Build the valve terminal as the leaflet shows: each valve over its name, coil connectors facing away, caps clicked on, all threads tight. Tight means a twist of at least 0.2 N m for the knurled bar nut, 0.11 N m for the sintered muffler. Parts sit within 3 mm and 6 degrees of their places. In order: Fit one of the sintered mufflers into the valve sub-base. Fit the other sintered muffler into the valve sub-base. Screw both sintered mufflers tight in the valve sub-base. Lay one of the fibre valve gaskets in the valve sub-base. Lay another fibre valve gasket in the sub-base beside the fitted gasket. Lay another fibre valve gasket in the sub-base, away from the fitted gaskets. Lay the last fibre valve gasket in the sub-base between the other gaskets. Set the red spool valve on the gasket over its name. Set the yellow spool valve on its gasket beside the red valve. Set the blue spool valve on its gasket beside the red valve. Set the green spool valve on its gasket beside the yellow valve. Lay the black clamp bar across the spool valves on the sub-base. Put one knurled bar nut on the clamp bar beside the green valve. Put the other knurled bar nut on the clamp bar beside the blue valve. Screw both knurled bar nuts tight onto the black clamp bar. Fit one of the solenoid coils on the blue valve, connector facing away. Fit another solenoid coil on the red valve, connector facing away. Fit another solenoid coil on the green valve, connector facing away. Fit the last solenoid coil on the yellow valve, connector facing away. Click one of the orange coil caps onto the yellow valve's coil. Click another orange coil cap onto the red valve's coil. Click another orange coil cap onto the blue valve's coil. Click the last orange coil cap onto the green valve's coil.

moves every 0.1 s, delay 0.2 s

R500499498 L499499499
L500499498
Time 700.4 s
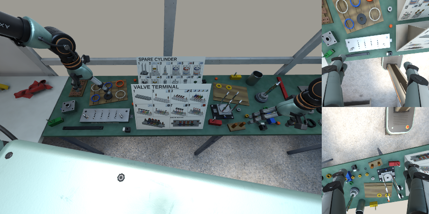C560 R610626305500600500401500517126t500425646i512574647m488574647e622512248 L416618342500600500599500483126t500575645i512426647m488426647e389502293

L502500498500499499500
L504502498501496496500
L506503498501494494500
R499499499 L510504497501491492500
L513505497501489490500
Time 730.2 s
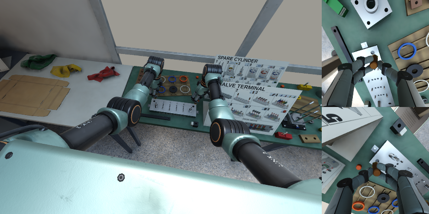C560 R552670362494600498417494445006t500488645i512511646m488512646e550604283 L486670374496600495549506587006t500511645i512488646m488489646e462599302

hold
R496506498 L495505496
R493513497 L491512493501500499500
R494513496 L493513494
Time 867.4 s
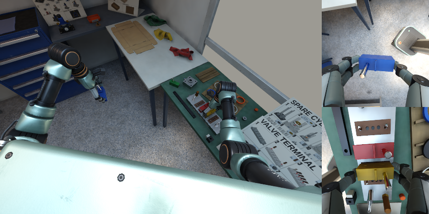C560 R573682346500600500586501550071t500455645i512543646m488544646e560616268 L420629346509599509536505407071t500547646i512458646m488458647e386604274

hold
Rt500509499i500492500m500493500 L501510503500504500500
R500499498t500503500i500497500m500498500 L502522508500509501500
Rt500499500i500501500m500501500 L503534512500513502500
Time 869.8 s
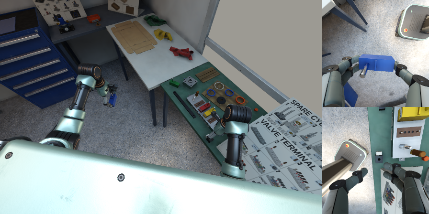C560 R565665304499600500587501550036t500473645i512527647m488526647e552628228 L421660358507600505496506400071t500547646i512458646m488458647e406616277

L501498498
hold
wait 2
B500500495
B500501487
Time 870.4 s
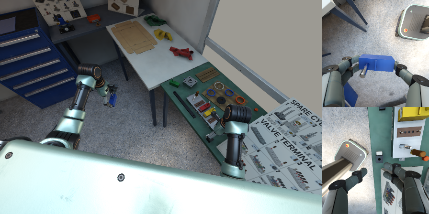C560 R565665304499600500587501550036t500473645i512527647m488526647e552628228 L421660358507600505496506400071t500547646i512458646m488458647e406616277

B501503476
B501504467
B502504458
B502505450
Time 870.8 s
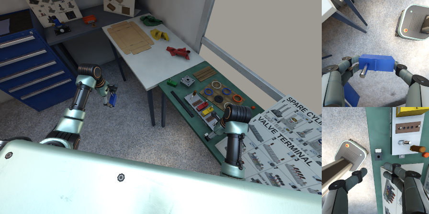C560 R565665304499600500587501550036t500473645i512527647m488526647e552628228 L421660358507600505496506400071t500547646i512458646m488458647e407616278

B502506442
B502506436
B503506430
B503507426
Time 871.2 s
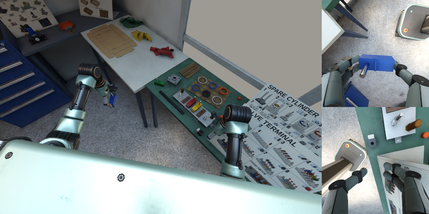C560 R565665304499600500587501550036t500473645i512527647m488526647e552628227 L421660358507600505496506400071t500547646i512458646m488458647e408616279

B503508422
B503508419
B503508418
B503508419
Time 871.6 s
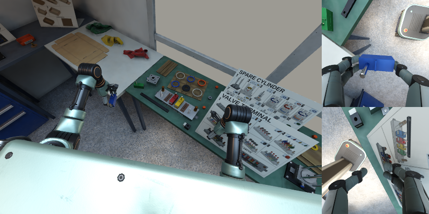C560 R565665304499600500587501550036t500473645i512527647m488526647e552628227 L421660358507600505496506400071t500547646i512458646m488458647e408616280

B503508419
B503508423
B502507425
B502506432
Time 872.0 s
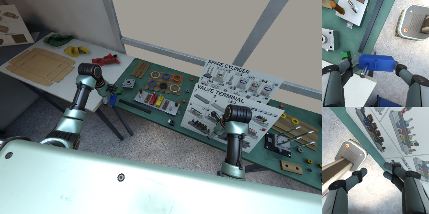C560 R565665304499600500587501550036t500473645i512527647m488526647e552628227 L421660358507600505496505400071t500547646i512458646m488458647e408616280

B502506438
B502506444
B502505450
B502504460
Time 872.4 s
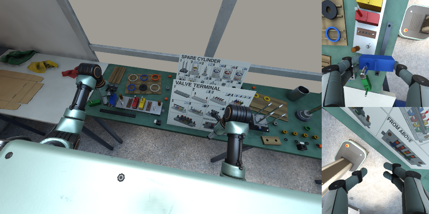C560 R565665304499600500587501550036t500473645i512527647m488526647e552628227 L421660358507600505496505400071t500547646i512458646m488458647e407616279

B501503468
B501502478
B500501488
hold
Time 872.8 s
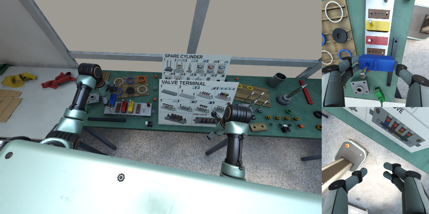C560 R565665303499600500587501550036t500473645i512527647m488526647e552628228 L421660358507600505496505400071t500547646i512458646m488458647e407616277

hold
hold
hold
hold
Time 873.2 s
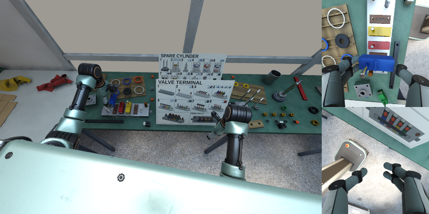C560 R565665304499600500587501550036t500473645i512527647m488526647e552628228 L421660358507600505496506400071t500547646i512458646m488458647e406616277

L501498499
hold
hold
L499513497
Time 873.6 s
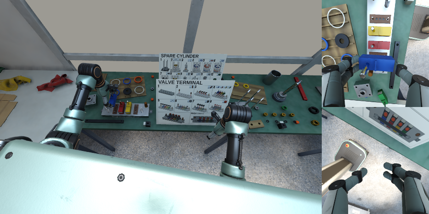C560 R565665304499600500587501550036t500473645i512527647m488526647e552628228 L421660358507600505496506400071t500547646i512458646m488458647e406616277

L498527496
L497533496
L497529497
L499517497
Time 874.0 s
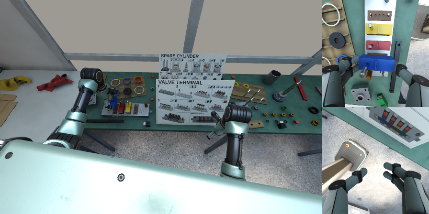C560 R565665304499600500587501550036t500473645i512527647m488526647e552628228 L420670357507600505496505400071t500547646i512458646m488458647e408617275

hold
hold
hold
L497500499501500502500
L494502500501499504500
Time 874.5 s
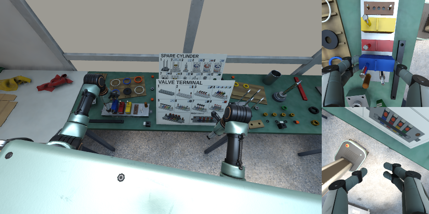C560 R565665304499600500587501550036t500473645i512527647m488526647e552628228 L420675356507600505496506400071t500547646i512458646m488458647e409618274

L496505500
L499506500
L500506499
L500506499
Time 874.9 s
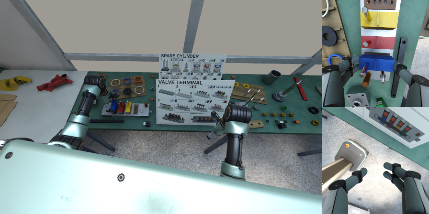C560 R565665304499600500587501550036t500473645i512527647m488526647e552628228 L418677357504600506497506400071t500547646i512458646m488458647e410618274

L500507498
L501506499
hold
L500500499
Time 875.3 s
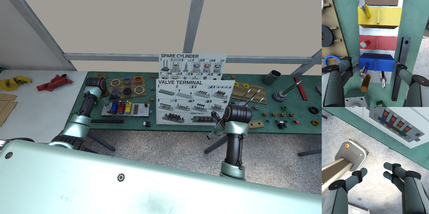C560 R565665304499600500587501550036t500473645i512527647m488526647e552628228 L418680357503600506497506400071t500547646i512458646m488458647e411619274

L500499499
hold
Lt500491500i500507500m500507499
Lt500497500i500502500m500503500
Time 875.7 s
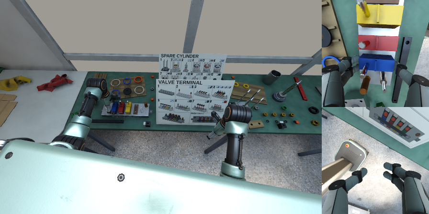C560 R565665304499600500587501550036t500473645i512527647m488526647e552628228 L418681357503600506497506400071t500547645i512458646m488458647e411619274

L501497499t500501500i500499500m500499500
Lt500502500i500498500m500498500
L500496499t500503500i500497500m500497500
L498485498500499500500t500504500i500496500m500496500
L493473497500494500500i500495500m500495500
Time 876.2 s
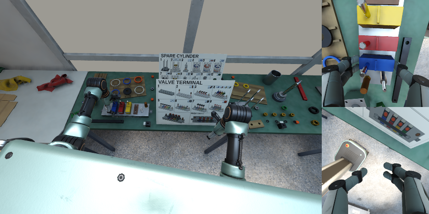C560 R565665304499600500587501550036t500473645i512527647m488526647e552628228 L418681357504600506497506400075t500549646i512456646m488457647e410619274

L474472495499477499500t500503500i500493500m500493500
L454479492497460498500
L444488490497451498500
L442493491497447499500
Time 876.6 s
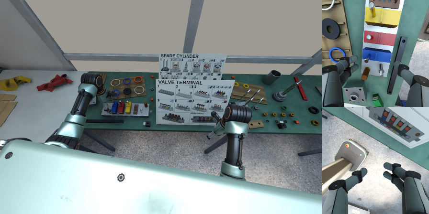C560 R565665304499600500587501550036t500473645i512527647m488526647e551628228 L410671356503600506520505402085t500553646i512450647m488450647e399614273

L444495491497446499500
L446495491498446499500
L444496490498445500500
L445498490498446500500
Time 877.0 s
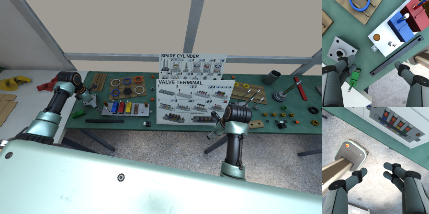C560 R565665304500600500587501550036t500473645i512527647m488526647e552628228 L386669352502600503583500445088t500553646i512448646m488449647e384604271

L449506492498448501500
L454515493499450501500
L473524496500464501500
L491526498500480501500
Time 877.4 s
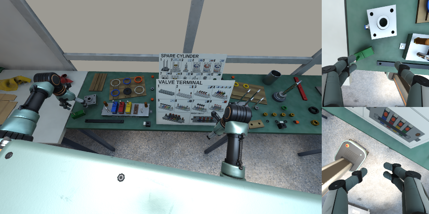C560 R565665304500600500587501550036t500473645i512527647m488526647e552628229 L363670349501600500598499521088t500553646i512448646m488448647e379598273

L500518499500491501500
hold
L502499499
hold
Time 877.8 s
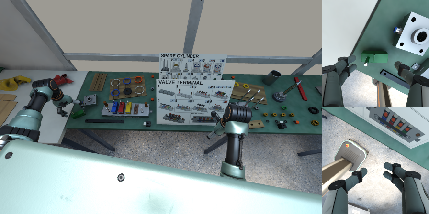C560 R565665304499600500587501550036t500473645i512527647m488526647e552628228 L358679348500600500588500547088t500553646i512448646m488448647e383600275

L501501499
L500508498
L499517497
L499521497
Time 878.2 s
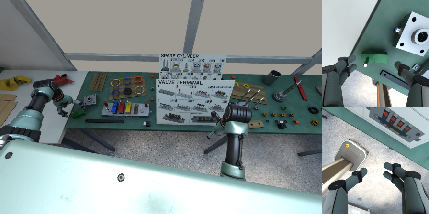C560 R565665304500600500587501550036t500473645i512527647m488526647e552628229 L358680348500600500588500547088t500553646i512448646m488448647e384600276

L500520499t500493500i500505500m500504500
L500513499t500492500i500512500m500511500
L501506499t500488500i500512500m500512500
Lt500499500i500501500m500500499
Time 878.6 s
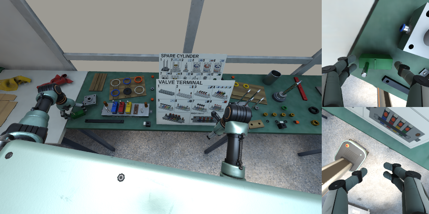C560 R565665304500600500587501550036t500473645i512527647m488526647e552628228 L357689348500600500588500547083t500550646i512451646m488450647e388602280

Lt500496500i500501500m500499500
Lt500491499i500504500m500503500
Lt500490499i500507500m500506500
Lt500488499i500511500m500510500
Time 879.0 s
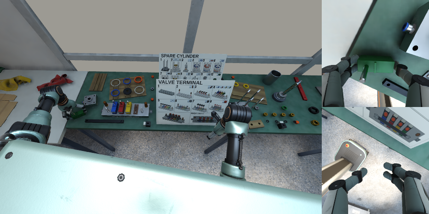C560 R565665304500600500587501550036t500473645i512527647m488526647e552628228 L357690348500600500588500547074t500546646i512455646m488455646e388602280

Li500512499
L503493498500501500500t500488499
L508483497500504500500
L520477494501509500500
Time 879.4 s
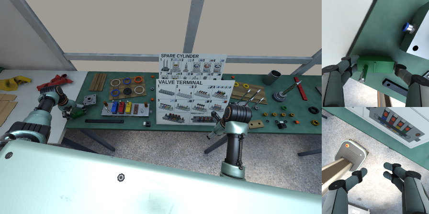C560 R565665304500600500587501550036t500473645i512527647m488526647e552628228 L357689348500600500589500546071t500545645i512456646m488456647e387602279

L538480490502516500500
L550484486502521500500
L555486486502523499500
L556486487502524499500
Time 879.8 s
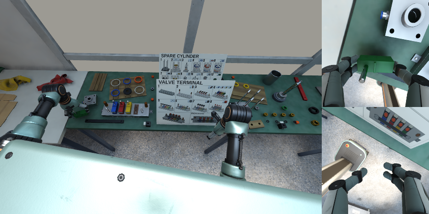C560 R565665304500600500587501550036t500473645i512527647m488526647e552628228 L372682344499600502597500526071t500545645i512456646m488456647e383604266

L557486487502525500500
L557486487502526500500
L557485487502526501500
L556486491502528501500
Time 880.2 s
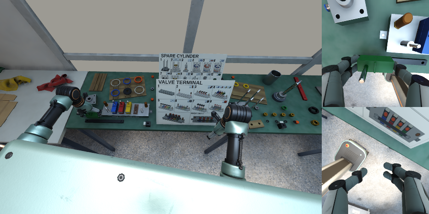C560 R565665304500600500587501550036t500473645i512527647m488526647e552628228 L396676339500600505599500489071t500545645i512456646m488456647e384608257

L557487499501536502500
L557489507499543502500
L557489511498547503500
L558489512498549503500
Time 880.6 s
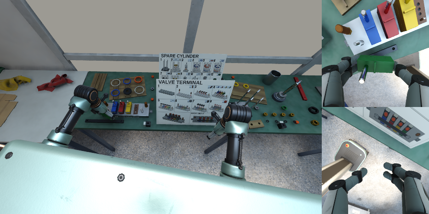C560 R565665304500600500587501550036t500473645i512527647m488526647e552628229 L420671338501600506580503441071t500545645i512456646m488456647e401619258

L557490511498548503500
L554494513498546502500
L544505521498537501500
L532516527498526500500
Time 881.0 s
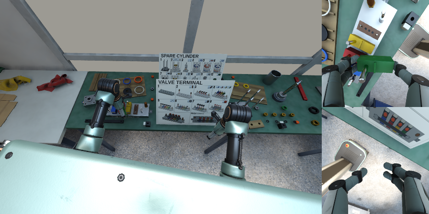C560 R565665304500600500587501550036t500473645i512527647m488526647e551628228 L443668344500600503523503403071t500545645i512456646m488456647e429626265

L518520527498515500500
L507517519499506500500
L502508509
hold
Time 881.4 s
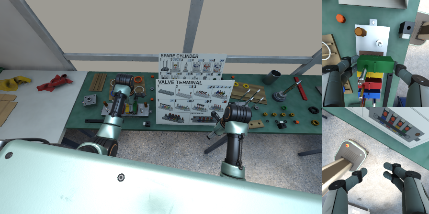C560 R565665304499600500587501550036t500473645i512527647m488526647e551628228 L453676354500600500497500400071t500545645i512456646m488456647e440622275

L499498498
hold
hold
L499502501
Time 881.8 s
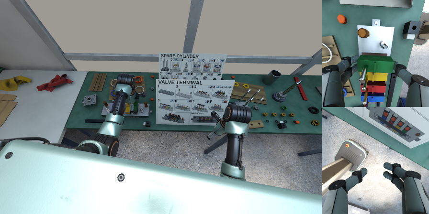C560 R565665304499600500587501550036t500473645i512527647m488526647e552628228 L453676355500600500497500400071t500545645i512456646m488456647e440622276

L499504501499499500500
L499507500
L500509499
L500510498
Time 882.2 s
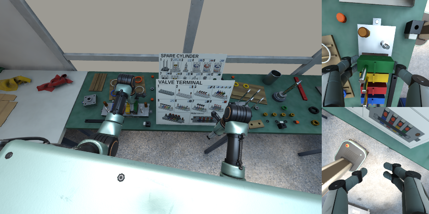C560 R565665304499600500587501550036t500473645i512527647m488526647e552628228 L453679355500600499498499400071t500545645i512456646m488456647e440622277

L500508498
L500505499
hold
hold
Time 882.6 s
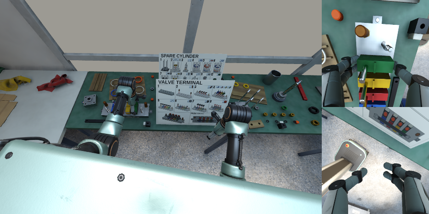C560 R565665304499600500587501550036t500473645i512527647m488526647e552628228 L453682355500600499498499400071t500545645i512457646m488456647e440622277

hold
L500499499t500492500i500506500m500505500
Lt500499500i500501500m500501500
Lt500501500i500499500m500499500
L500496499t500502500i500497500m500497500
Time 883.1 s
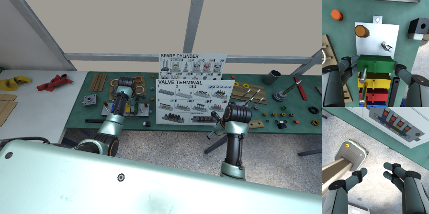C560 R565665304499600500587501550036t500473645i512527647m488526647e552628228 L453682356500600500498500400072t500545645i512456646m488456647e440622277

L499484498t500503500i500496500m500496500
L496470498t500506500i500494500m500494500
L484460496500498500500
L471458493500496500500i500497500m500497500
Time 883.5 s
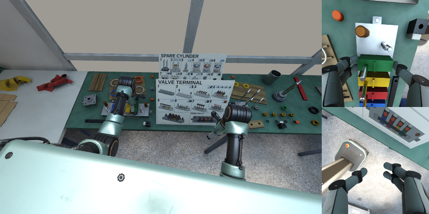C560 R565665304499600500587501550036t500473645i512527647m488526647e552628228 L452678355500600499498499400078t500548645i512453646m488453647e439622277

L457470488500496500500t500501500
L447483485
L443494484
L443499483501500500500
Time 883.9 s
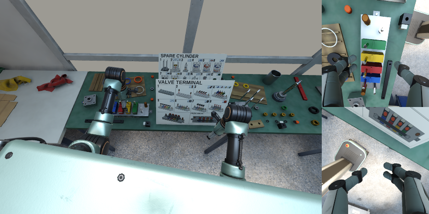C560 R565665304499600500587501550036t500473645i512527647m488526647e551628228 L438663352500600500502500400086t500552646i512449646m488449647e422622274

L443503483
L444506483500501500500
L447514483500502500500
L451523485
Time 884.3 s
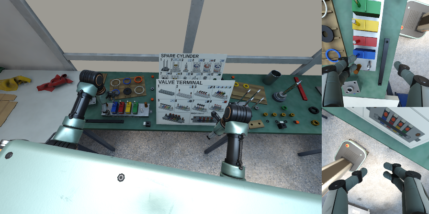C560 R565665304499600500587501550036t500473645i512527647m488526647e552628228 L414664345500600501502501400086t500552646i512449646m488449647e396614266

L457534487500502500500
L464540489501502500500
L474537492501502500500
L482528494500502501500
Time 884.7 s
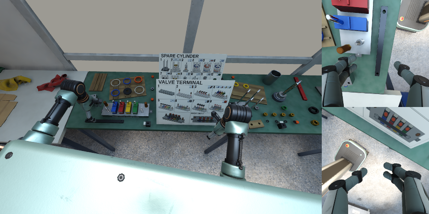C560 R565665304499600500587501550036t500473645i512527647m488526647e552628229 L394676340500600500499500400086t500552646i512449646m488449647e385608260

L491515496
hold
L501499499501500500500
L501498499
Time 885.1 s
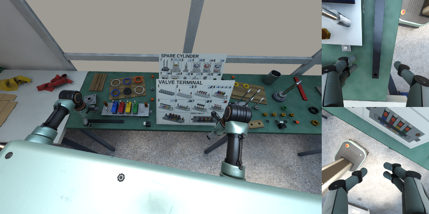C560 R565665304500600500587501550036t500473645i512527647m488526647e552628229 L386686338500600501497501400086t500552646i512449646m488449647e386609260

hold
hold
hold
hold
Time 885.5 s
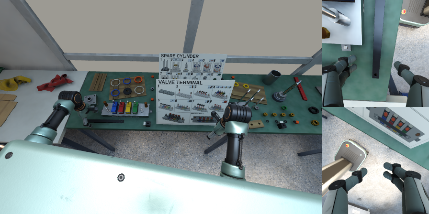C560 R565665304500600500587501550036t500473645i512527647m488526647e552628229 L386686338500600501497501400086t500552646i512449646m488449647e386609259

L501499500
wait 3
Lt500501500i500499500m500499500
Lt500507501i500493501m500493501
Lt500514502i500485502m500485501
Lt500518501i500480500m500482500
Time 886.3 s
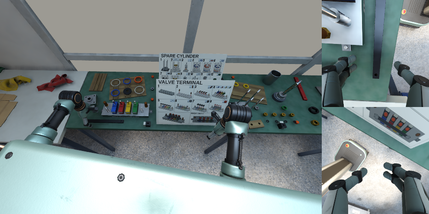C560 R565665304500600500587501550036t500473645i512527647m488526647e552628229 L386686338500600501497501400090t500554646i512447647m488447647e386609260

Lt500516499i500484499m500484499
hold
hold
hold
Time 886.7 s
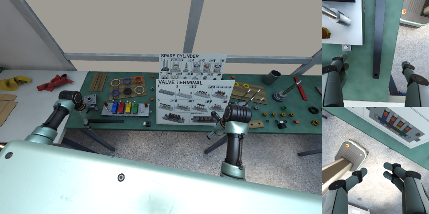C560 R565665304500600500587501550036t500473645i512527647m488526647e552628229 L386686338500600501497501400126t500574646i512426647m488427647e386609260

hold
Lt500492500i500509500m500509500
L501497499t500488500i500512500m500512500
Lt500489499i500511499m500511499
Lt500491499i500510499m500510499
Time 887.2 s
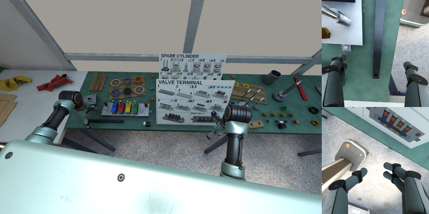C560 R565665304500600500587501550036t500473645i512527647m488526647e552628229 L386686338500600501497501400122t500570646i512431647m488431647e386609260

L500499498t500493500i500511500m500511500
Lt500494500i500513500m500512500
Lt500494500i500513500m500512500
Lt500494500i500512496m500512497
